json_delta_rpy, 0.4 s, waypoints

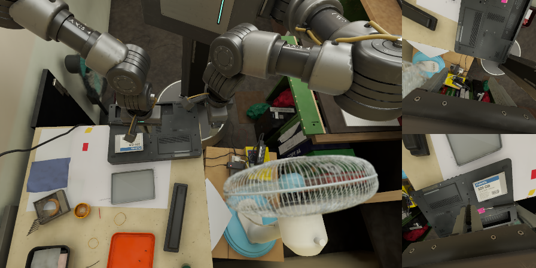R 449 -41 858, 0 0 -100, 34 -94 0, 10. L 370 148 928, 0 -1 -100, -91 -42 0, 92. Base. Camera 681 157 1529, -38 -3 -92, -32 94 10

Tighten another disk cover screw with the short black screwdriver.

{"right": {"position": {"x": 0.2, "y": -0.4, "z": -4.0}, "rotation": {"roll": 0.0, "pitch": -0.2, "yaw": -51.9}, "grip": 0.00}, "left": {"position": {"x": 0.7, "y": -0.2, "z": -0.6}, "rotation": {"roll": 0.2, "pitch": -0.2, "yaw": -0.1}}, "base": {"forward": -0.5, "left": 0.0, "turn_left": 0.0}}
